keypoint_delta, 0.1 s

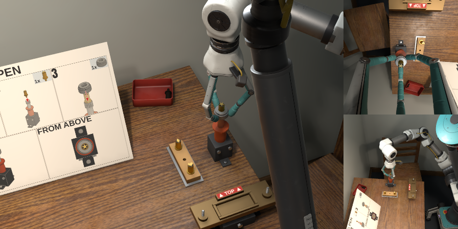R 81 982 900, 0 100 0, -99 0 13, 29, tips 0 -21 199, 18 11 199, -18 10 199. Base. Camera 1134, -3 74 67, 100 4 0

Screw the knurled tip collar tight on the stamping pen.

R500499500485501503515501497t500504499i495498498m505497499 B500500500
